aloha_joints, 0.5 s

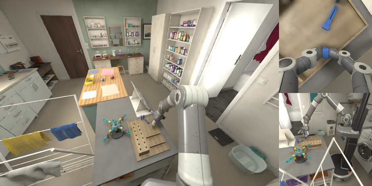R joints -1 42 5 103 12 32 -2, 650 110 940, 15 22 -96, 94 -33 8, 7, tips 0 -16 174, 30 119 162, 0 14 177, -30 115 165. Torso joints 852. Base. Camera 27 169 1738, 80 12 -58, 14 -99 0
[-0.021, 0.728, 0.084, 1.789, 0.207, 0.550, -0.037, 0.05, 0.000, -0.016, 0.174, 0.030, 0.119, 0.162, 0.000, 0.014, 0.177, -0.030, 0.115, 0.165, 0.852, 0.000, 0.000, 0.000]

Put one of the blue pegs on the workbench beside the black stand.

[-0.043, 0.665, 0.069, 1.800, 0.183, 0.607, -0.022, 0.00, 0.000, 0.011, 0.159, 0.030, 0.104, 0.172, 0.000, -0.028, 0.151, -0.030, 0.109, 0.170, 0.853, 0.000, 0.000, 0.000]
